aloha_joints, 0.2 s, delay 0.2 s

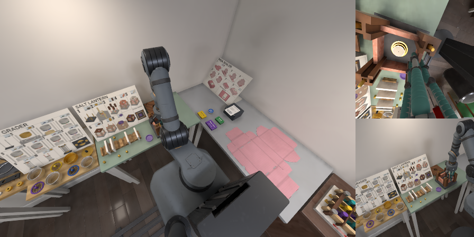R joints -7 18 33 138 -10 10 24, 468 -38 94, 0 -2 -100, -51 -86 1, 20. Torso joints 875. Base. Camera 3 130 839, 50 -31 -81, -52 -85 0
[-0.122, 0.322, 0.575, 2.415, -0.167, 0.168, 0.422, 0.15, 0.875, 0.000, 0.000, 0.000]

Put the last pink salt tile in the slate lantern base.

[-0.178, 0.405, 0.669, 2.395, -0.282, 0.081, 0.552, 0.08, 0.875, 0.000, 0.000, 0.000]
